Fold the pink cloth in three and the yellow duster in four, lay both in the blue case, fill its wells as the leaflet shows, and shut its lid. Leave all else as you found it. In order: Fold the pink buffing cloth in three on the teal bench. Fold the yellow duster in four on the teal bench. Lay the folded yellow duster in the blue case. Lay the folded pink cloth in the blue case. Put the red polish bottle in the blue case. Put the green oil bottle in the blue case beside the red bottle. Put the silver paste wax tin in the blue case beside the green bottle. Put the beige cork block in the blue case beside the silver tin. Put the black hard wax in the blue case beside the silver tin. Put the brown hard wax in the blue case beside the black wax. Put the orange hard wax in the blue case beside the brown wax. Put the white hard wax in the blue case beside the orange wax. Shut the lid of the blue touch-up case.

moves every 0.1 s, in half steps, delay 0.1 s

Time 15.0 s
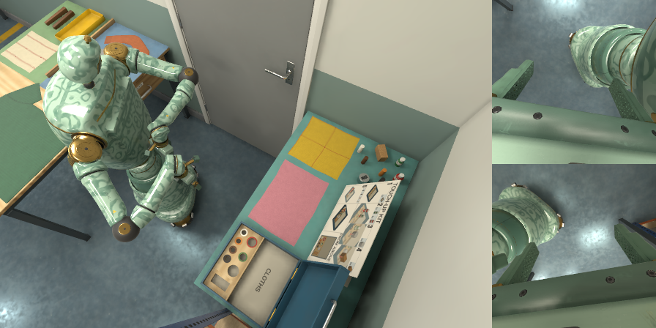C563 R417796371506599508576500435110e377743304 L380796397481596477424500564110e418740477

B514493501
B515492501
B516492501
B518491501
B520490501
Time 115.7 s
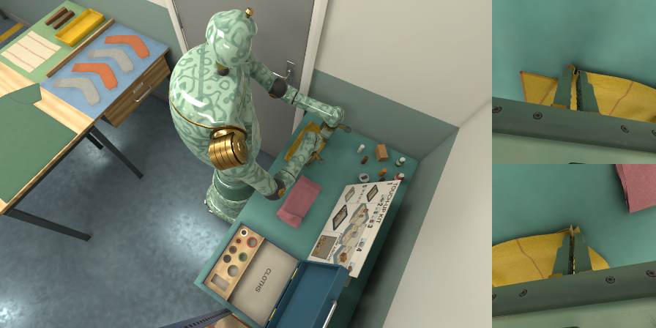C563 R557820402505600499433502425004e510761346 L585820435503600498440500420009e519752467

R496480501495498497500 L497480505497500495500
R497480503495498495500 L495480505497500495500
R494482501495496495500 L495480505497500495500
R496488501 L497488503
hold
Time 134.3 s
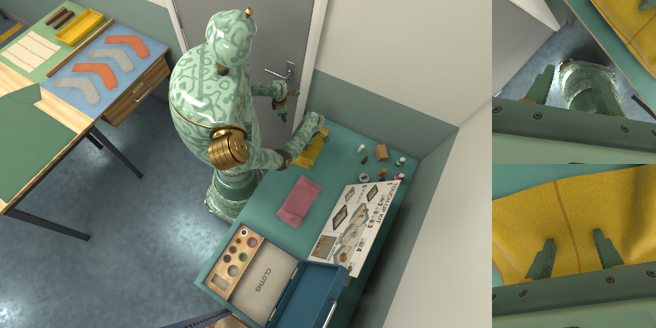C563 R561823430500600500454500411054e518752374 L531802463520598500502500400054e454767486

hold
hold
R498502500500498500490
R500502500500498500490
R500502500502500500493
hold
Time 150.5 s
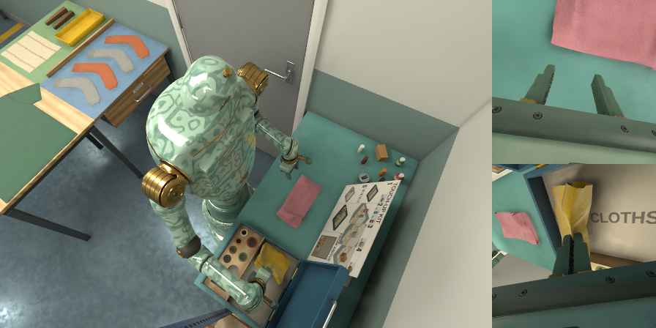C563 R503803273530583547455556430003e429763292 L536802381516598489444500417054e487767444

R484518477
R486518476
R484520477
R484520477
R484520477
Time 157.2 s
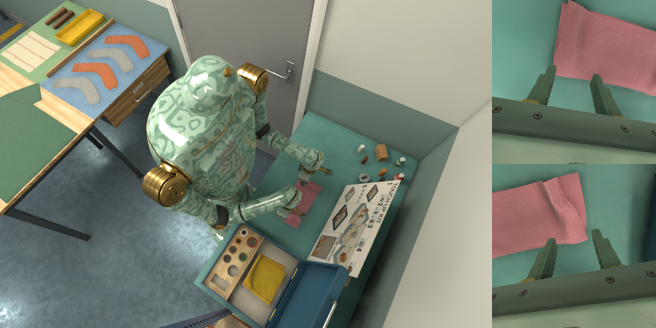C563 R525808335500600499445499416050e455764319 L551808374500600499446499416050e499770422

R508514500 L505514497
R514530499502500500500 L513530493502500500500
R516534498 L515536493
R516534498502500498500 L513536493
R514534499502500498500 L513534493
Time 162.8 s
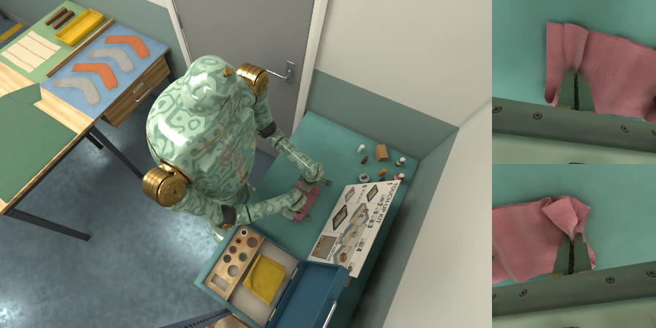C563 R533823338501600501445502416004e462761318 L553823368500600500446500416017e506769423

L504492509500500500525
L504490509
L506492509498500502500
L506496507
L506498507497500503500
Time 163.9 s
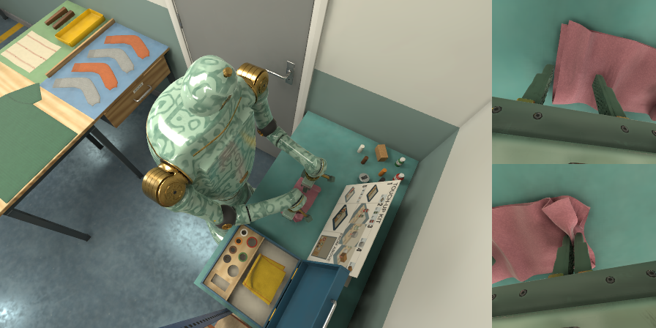C563 R533823338501600501445502416004e462761318 L555821371499600498446497416057e506769426

L500508500
L500510500
L500510500
L500510500
L500510502
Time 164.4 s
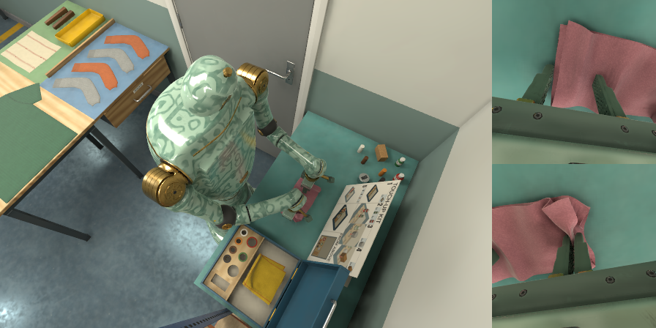C563 R533823338501600501445502416004e462761318 L555823371499600498446497416057e507769426

hold
L500506502500500500497
L500506502500500500509
hold
hold
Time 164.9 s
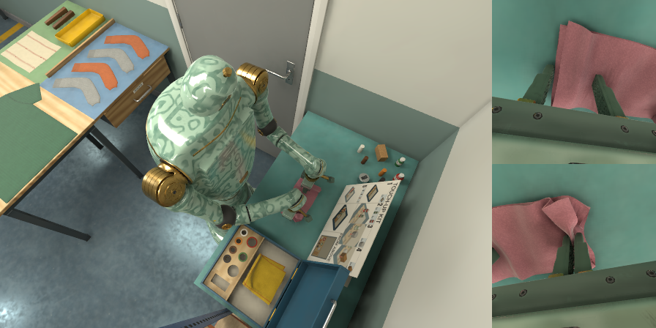C563 R533823338501600501445502416004e462761318 L555823371499600497446497416056e507769426

hold
L495506495500500502490
L491506490500500502490
L491506490500500500490
L495506495500500500495
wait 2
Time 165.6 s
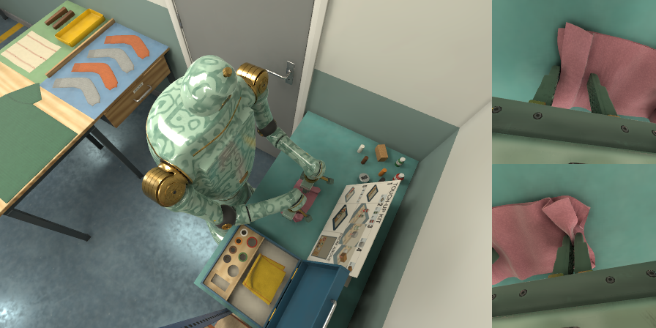C563 R533823338501600501445502416004e462761318 L554823370499600497446497416041e506769425

hold
hold
L495506495500500500490
L491506490500500500490
L492506492502500500495
hold
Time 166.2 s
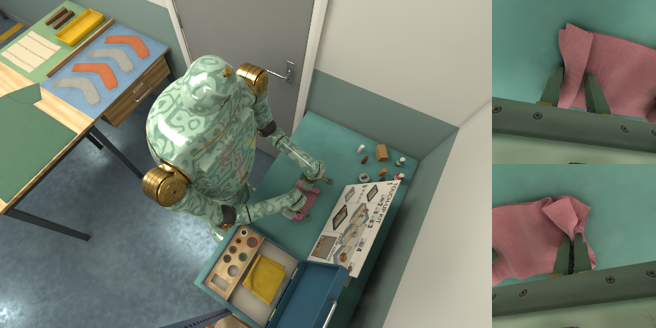C563 R533823338501600501445502416004e462761318 L553823368499600497446497416026e506769425

hold
hold
L495506495500500502490
L494506493500500502490
L495506497500500500496
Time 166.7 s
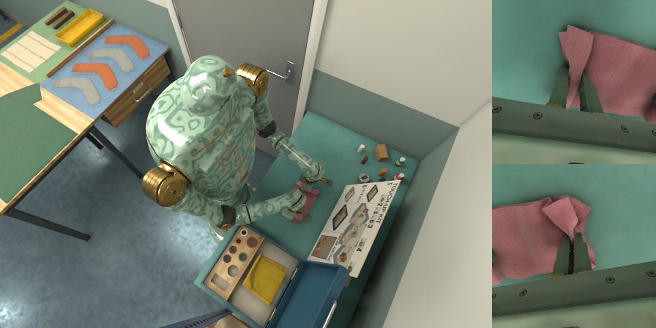C563 R533823338501600501445502416004e462761318 L553823368499600498446497416016e506769424

hold
L498506498
hold
L498506498500500502493
L497506497500500502493
L497506497500500500494
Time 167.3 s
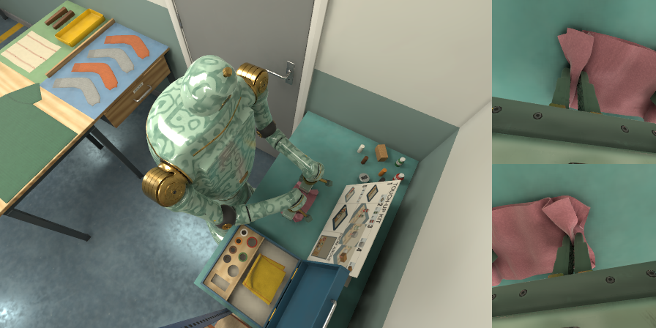C563 R533823338501600501445502416004e462761318 L553823367499600498446497416012e506769423

L495506497500500500494
hold
hold
R498498500 L498498500
R498490500500500502500 L498490500500500500500e503500505
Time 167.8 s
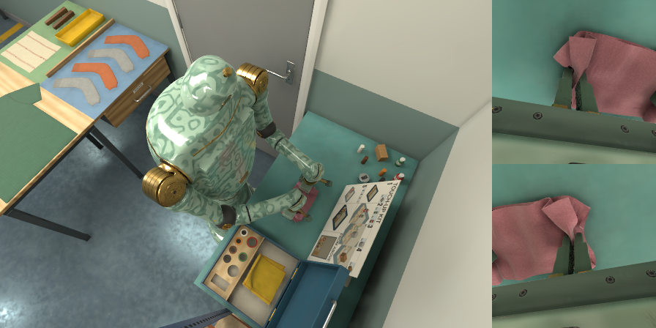C563 R533823338501600501445502416004e462761318 L552823367499600498446498416007e506769423

R498486498 L500484502e503500503
R498482498e501498494 L503480503502500500500
R497482497498500500500e501498494 L500480502
R497482497 L500482502502500498500
R498484498 L501484504
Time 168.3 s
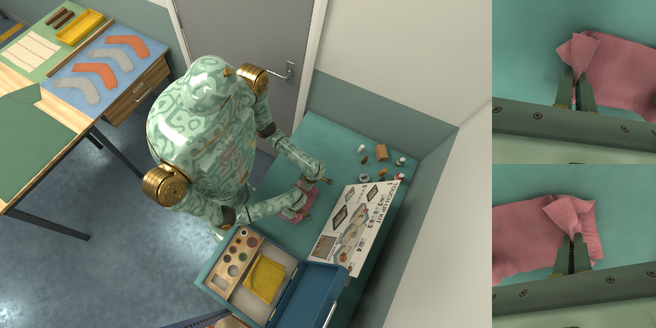C563 R532819337501600501445501416004e462761318 L553819368499600499446498416007e506769423

R498484498 L500482502
R497482497498500502500 L500482502502500500500
R497484497 L500484502
R500490500 L500490502
hold
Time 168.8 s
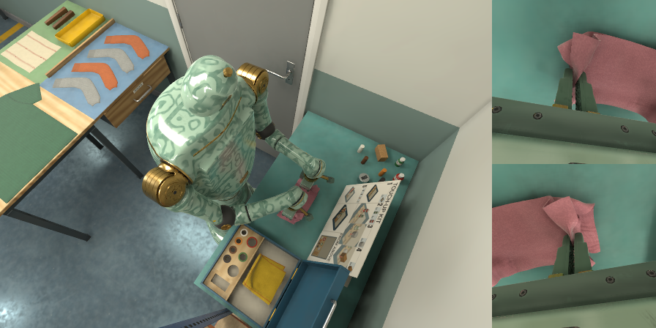C563 R532815336500600500445500416004e462761318 L553814368500600500446500416007e504769422

hold
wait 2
R498508500 L500508498
R498518500 L500518498
R500522500 L500522500
R500522502 L498522498
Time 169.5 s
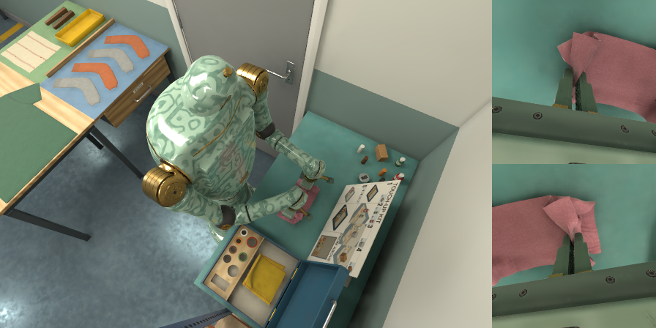C563 R532816336499600500445500416004e462761318 L553816368500600500446500416007e505769422

R500522502 L498522498
R500520500 L498520498
R500512500 L500512498
L500504500
hold
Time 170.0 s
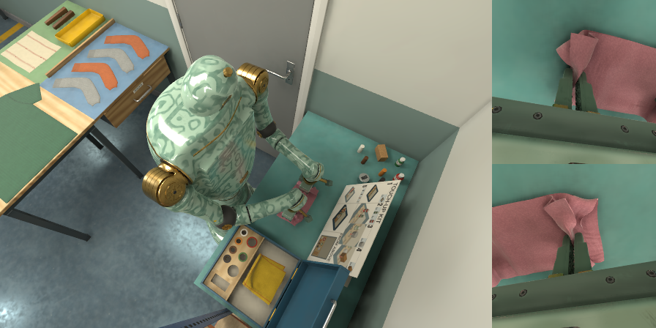C563 R532822337499600500445500416004e462760318 L553822368500600500446500416007e506769423

hold
R498498498500500500540
R497496495500500500540
R494496493502500498540
R494496493502500498518
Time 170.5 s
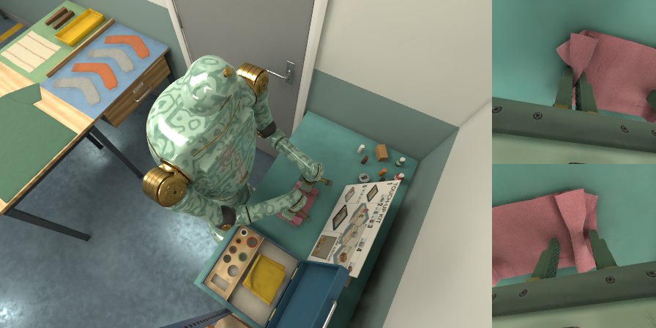C563 R532821336500600500445500416052e462761318 L553822368500600500446500416007e506769423

R494498493502500500500
R494498493502500500500
R494496493502500500500
R497496495502500498500
R497498497502500498500
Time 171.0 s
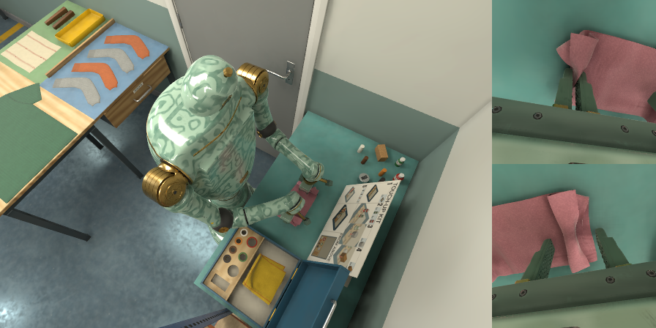C563 R530821334501600502445502416060e459762316 L553822368500600500446500416007e506769423

hold
R500500500
hold
R500500500
R500504500
R500508500
R500510500
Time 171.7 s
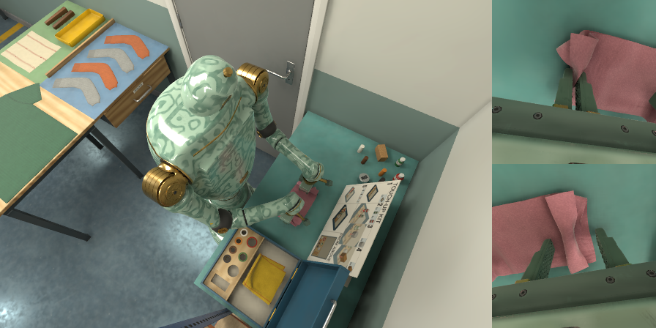C563 R530821334502600502445503416060e459762315 L553822368500600500446500416007e506769423

R500510500
R498510500
R498508500
R500506500
hold
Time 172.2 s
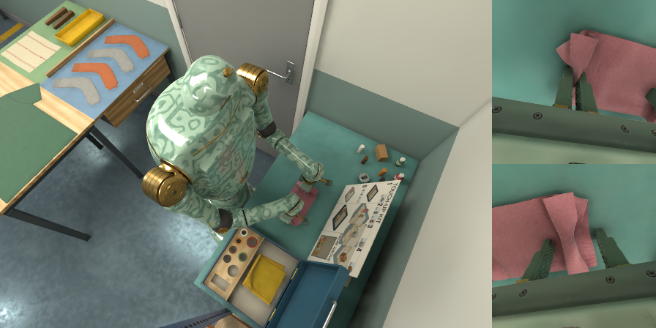C563 R530823334502600502446503416060e459762315 L553822368500600500446500416007e506769423

hold
R503506505502500500484
R507506511
R507506511
hold
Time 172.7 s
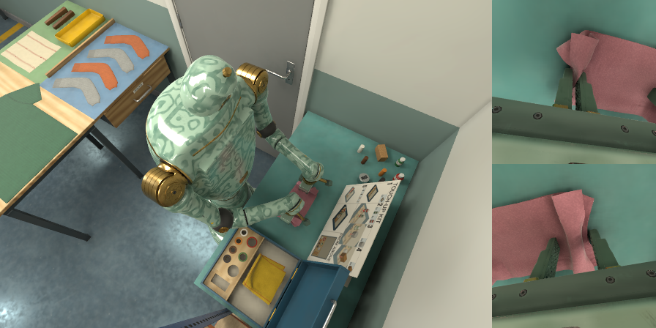C563 R530824334502600503445503416044e460762316 L552822368500600500446500416007e506769423

R501506504500500500497
R500506502500500500490
hold
R498506498500500500510
hold
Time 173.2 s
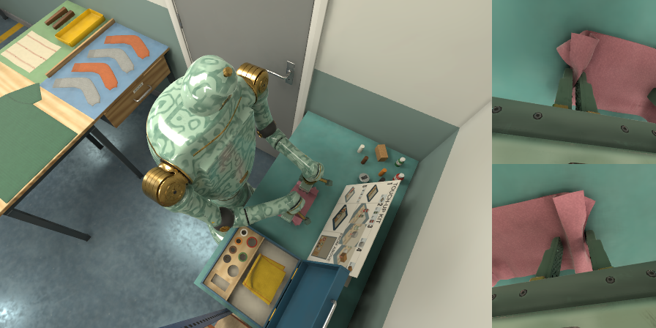C563 R531823336502600503445503416034e460761316 L553822368500600500446500416007e506769423

hold
hold
R501506504500500502490
R504506509500500502490
R504506507498500500493
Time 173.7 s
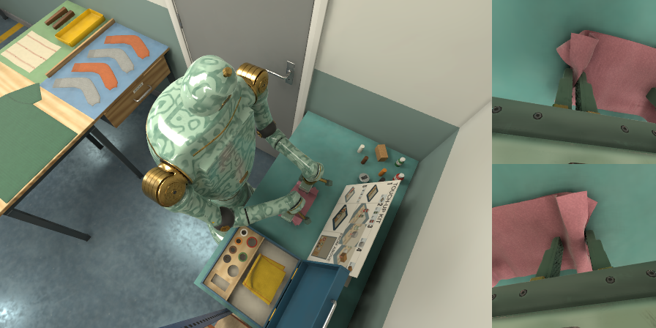C563 R532823336501600503446503416034e461761317 L553822368500600500446500416007e506769423

hold
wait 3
L500500500
hold
hold
R501506506500500500490
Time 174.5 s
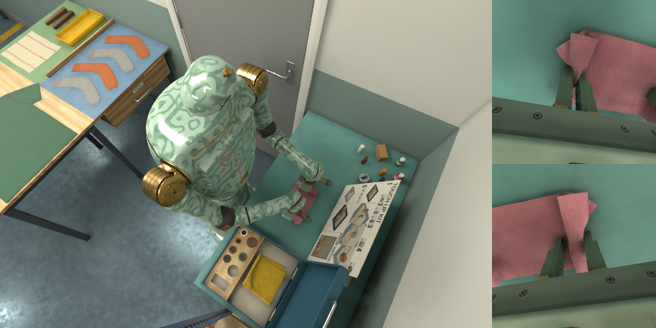C563 R532823337502600502446503416027e461761317 L553822368500600500446500416007e506769423

R504506509500500500490
R501506506500500502495
hold
hold
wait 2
R499506504500500500492
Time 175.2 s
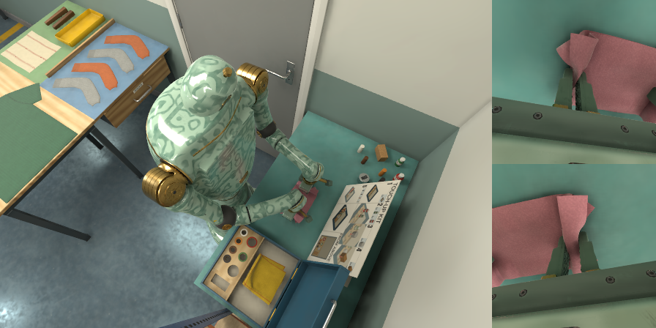C563 R533823338501600503446503416015e462760318 L553822368500600500446500416007e506769423

R501508506500500500492
R499508506500500500494
R499508504500500500494
R499510504502500502494
hold
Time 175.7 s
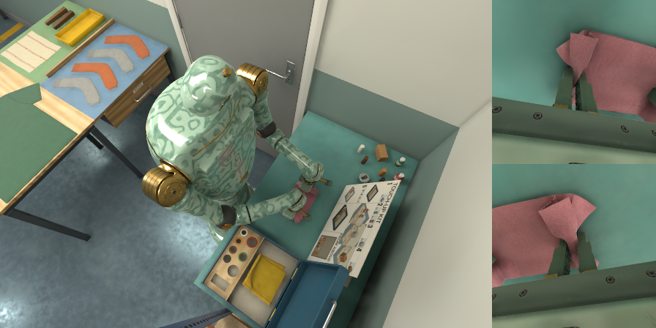C563 R533823338502600502446503416012e463760318 L553822368500600500446500416007e506769423

hold
R499510504500500500500
hold
hold
R498502502 L500496500
